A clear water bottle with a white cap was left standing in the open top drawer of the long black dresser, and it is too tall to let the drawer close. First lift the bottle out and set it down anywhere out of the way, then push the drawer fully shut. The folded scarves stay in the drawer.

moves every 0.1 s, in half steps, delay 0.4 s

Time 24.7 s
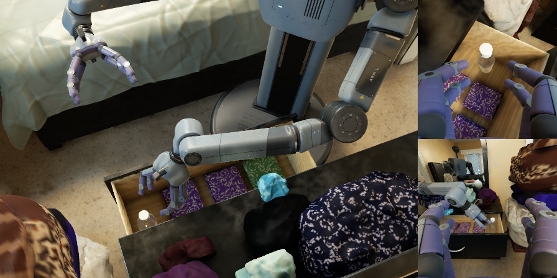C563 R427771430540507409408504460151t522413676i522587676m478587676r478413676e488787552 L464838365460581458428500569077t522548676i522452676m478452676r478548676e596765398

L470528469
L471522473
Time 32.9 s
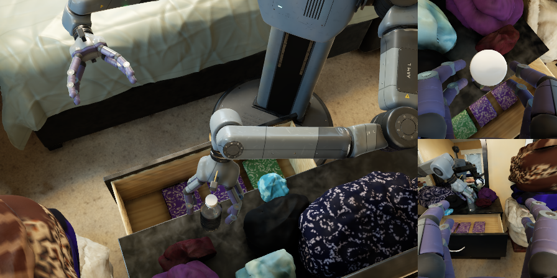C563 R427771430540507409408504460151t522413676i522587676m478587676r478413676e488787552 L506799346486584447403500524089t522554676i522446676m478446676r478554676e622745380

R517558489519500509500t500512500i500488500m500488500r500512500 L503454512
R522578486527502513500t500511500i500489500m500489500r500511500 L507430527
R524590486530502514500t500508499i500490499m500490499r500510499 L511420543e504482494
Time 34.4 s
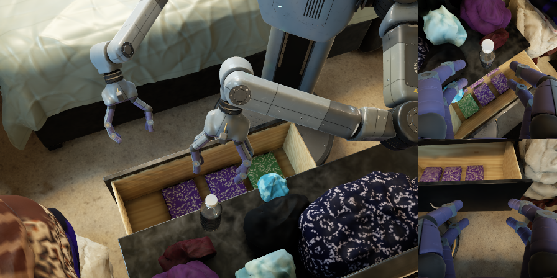C563 R443832420526572436407501464089t522444676i522552676m478552676r478448676e477776558 L511772365486584447403500525089t522554676i522446676m478446676r478554676e622735378

R518516466t500502500i500504500m500504500r500496500
Ri500503500m500503500
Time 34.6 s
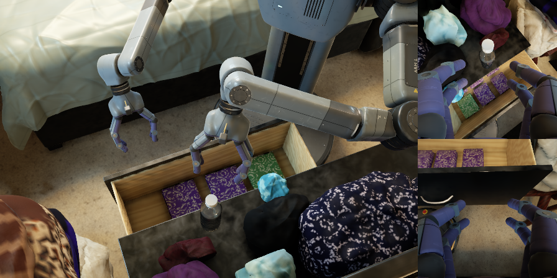C563 R447842417522580445407500463081t522448676i522549676m478549676r478451676e473776553 L511772365486584447403500524089t522554676i522446676m478446676r478554676e622735378

Rr500496500
hold
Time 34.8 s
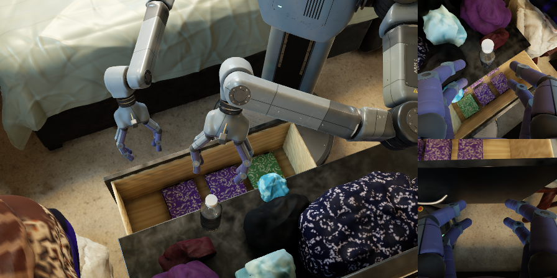C563 R449847411520582447407500464079t522449676i522547676m478547676r478454676e473779548 L511772365486584447403500525089t522554676i522446676m478446676r478554676e622735378

R501500497
R509500479
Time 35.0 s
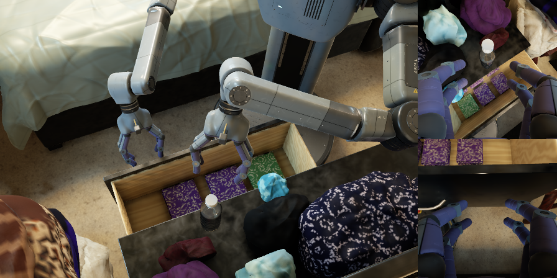C563 R450847410520582446407499464078t522451676i522547676m478547676r478453676e473780547 L511772365486584447403500525089t522554676i522446676m478446676r478554676e622735378

R515498459
R521498441
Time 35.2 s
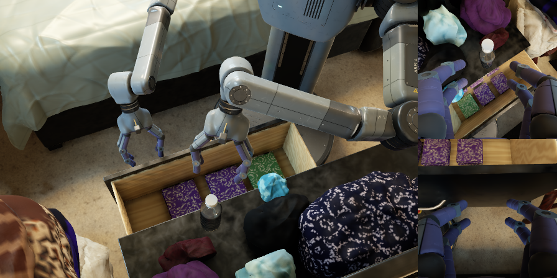C563 R450847410520582446407499464080t522450676i522549676m478549676r478451676e473780547 L511772365486584447403500525089t522554676i522446676m478446676r478554676e622735378

R526500428
R540498403i500503501
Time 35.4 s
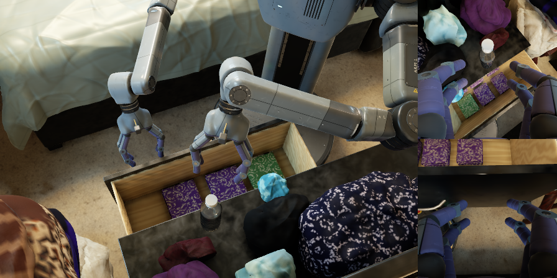C563 R451847408520582446407499464080t522450676i522549676m478549676r478451676e473781545 L511772365486584447403500524089t522554676i522446676m478446676r478554676e622735378

R547498383
R551498377i500504502
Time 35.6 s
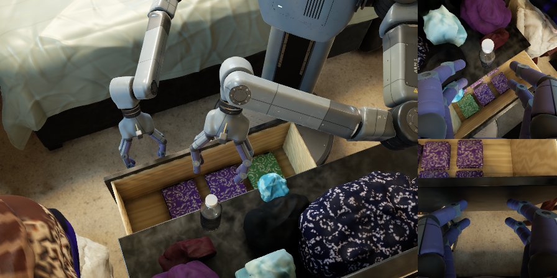C563 R452847404519583447406499465078t521450676i522547675m478549676r478451676e472782541 L511772366486584447403500525089t522554676i522446676m478446676r478554676e622735378

R551498377t502501500 L504502494500500500500
R549498384i500504502
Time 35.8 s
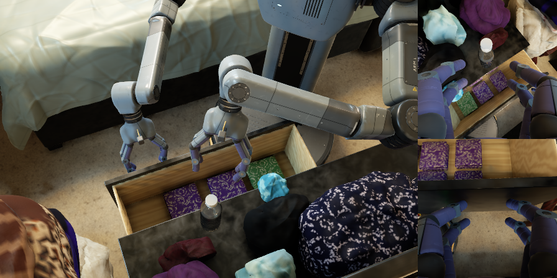C563 R455847397520582447406500465078t521450676i522547675m478549676r478451676e473785534 L510771367486583447403500525089t522554676i522446676m478446676r478554676e622735378

R545500390i500505502
R538500404 L497502499
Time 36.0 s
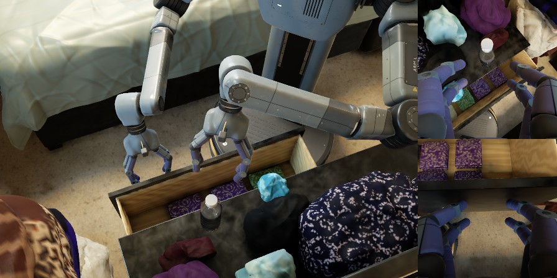C563 R459847385519582447406500465078t521450676i522548675m478549676r478451676e474788524 L511772365486584447403500524089t522554676i522446676m478446676r478554676e622735378

R533498419i500505502
R529498434
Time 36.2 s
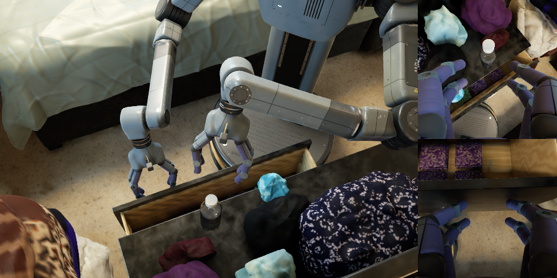C563 R464847374519583447406499465078t522451676i522548675m478549676r478451676e475791514 L511772365486583446403500524089t522554676i522446676m478446676r478554676e623735378

R526498442i500506502
R522498450
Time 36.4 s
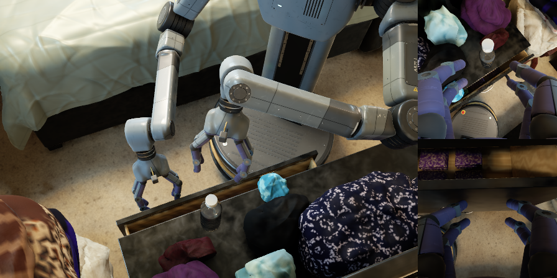C563 R467847365519582447406499465078t522451676i522548675m478549676r478451676e477791505 L511772366486583446403500524089t522554676i522446676m478446676r478554676e622735378

R521498457
R515500468i500507502 L502502495
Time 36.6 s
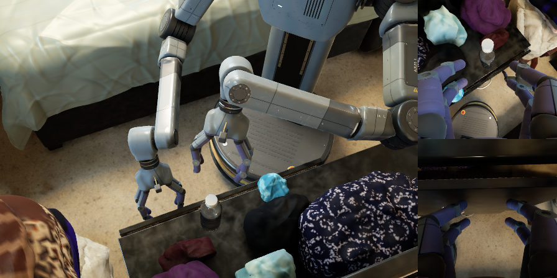C563 R469847359519582447406499465078t522451676i522548676m478549676r478451676e479792500 L511772366486583446403500524089t522554676i522446676m478446676r478554676e622735378

Ri500507501
Rt502500501
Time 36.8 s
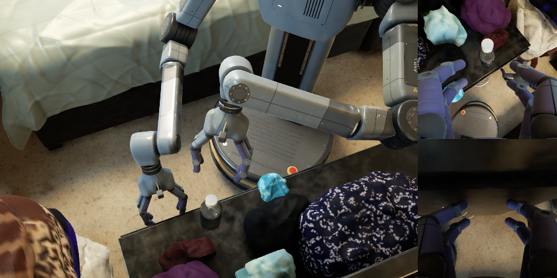C563 R471847355519582447406499465078t522451676i522548676m478549676r478451676e480792496 L511772366486583446403500525089t522554676i522446676m478446676r478554676e622735378

hold
R507498486t502496501i500512501m500504500r500496500
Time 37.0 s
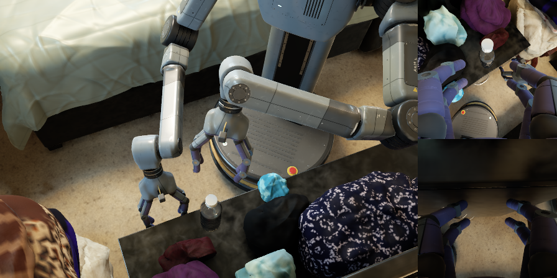C563 R472847353519582446406499465078t522451676i522548676m478549676r478451676e480791495 L511772366486583446403500525089t522554676i522446676m478446676r478554676e622735378

R498492512t502485500i500522500m500512500r500488500
R487486542t502475499i500534498m500520500r500480500
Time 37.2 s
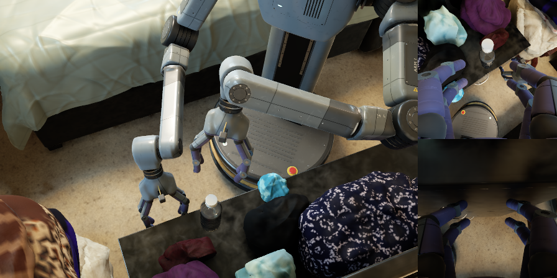C563 R472847353519582446406499465078t522451676i522548676m478549676r478451676e480791495 L511772366486583446403500525089t522554676i522446676m478446676r478554676e622735378

R471484577t500474498i500527497m500522500r500479500
R464478595t499486500i500509499
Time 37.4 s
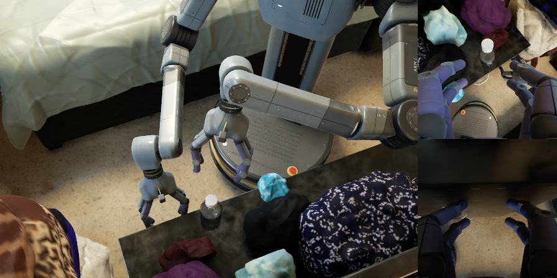C563 R472847354519582446406499465078t522451676i522549676m478550676r478450676e480791495 L511772366486583446403500525089t522554676i522446676m478446676r478554676e622735378

R463478593t498496500i500497500
R468484580i500494501
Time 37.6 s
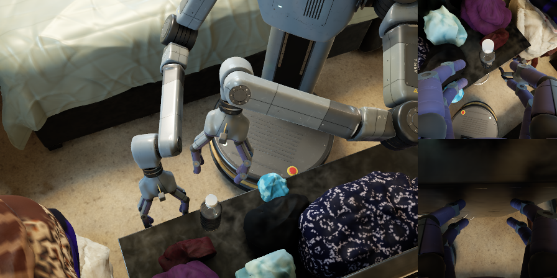C563 R471846357520582446407499464111t524438676i522568677m478559676r478440676e479792499 L511772365486584447403500524089t522554676i522446676m478446676r478554676e623735378

R484490546t499502500
Rr500499500
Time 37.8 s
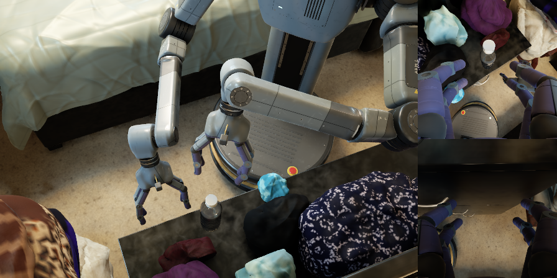C563 R467843367520582446407499464139t524423675i522581675m478572676r478428676e476791509 L511772365486583447403500525089t522554676i522446676m478446676r478554676e622735378

hold
hold
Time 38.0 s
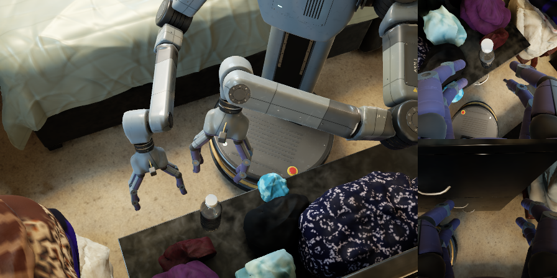C563 R463841376520582446406499465133t522424676i522576675m478574676r478426676e474790517 L511772366486583447403500525089t522554676i522446676m478446676r478554676e622735378

hold
hold
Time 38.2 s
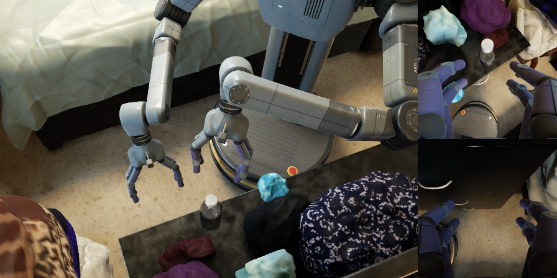C563 R463841378520582446407499464131t522425676i522575676m478575676r478426676e474789519 L511772365486583447403500525089t522554676i522446676m478446676r478554676e622735378

hold
hold
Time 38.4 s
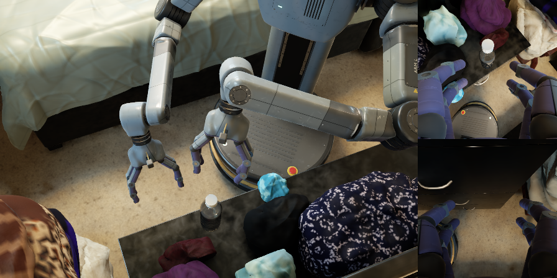C563 R463841378520582446407499464131t522425676i522575676m478575676r478426676e474789519 L511772365486583447403500525089t522554676i522446676m478446676r478554676e622735378

R500500500
hold
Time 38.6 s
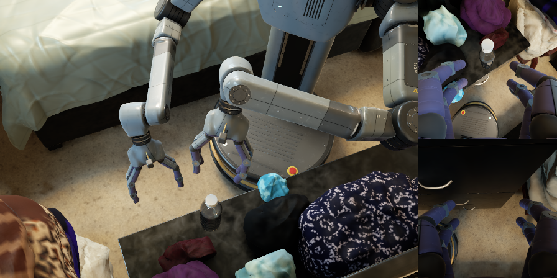C563 R463841378520582446407499464131t522425676i522575676m478575676r478426676e474789519 L511772365486583447403500525089t522554676i522446676m478446676r478554676e622735378

hold
hold
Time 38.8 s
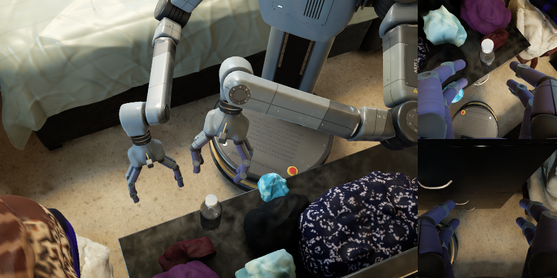C563 R463841378520582446407499464131t522425676i522575676m478575676r478426676e474789519 L511772365486583447403500525089t522554676i522446676m478446676r478554676e622735378

hold
hold
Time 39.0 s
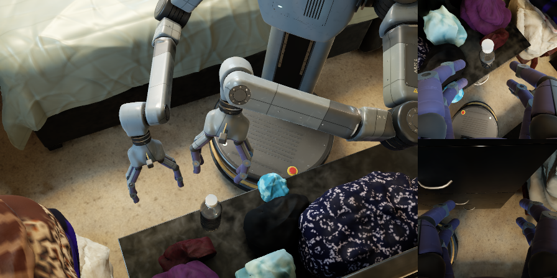C563 R463841378520582446407499464131t522425676i522575676m478575676r478426676e474789519 L511772365486583447403500524089t522554676i522446676m478446676r478554676e622735378

hold
hold
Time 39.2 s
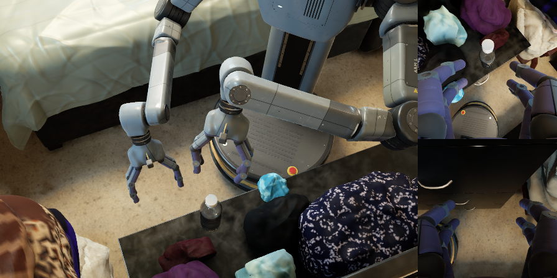C563 R463841378520582446407499464131t522425676i522575676m478575676r478426676e474789519 L511772365486583447403500524089t522554676i522446676m478446676r478554676e622735378

done
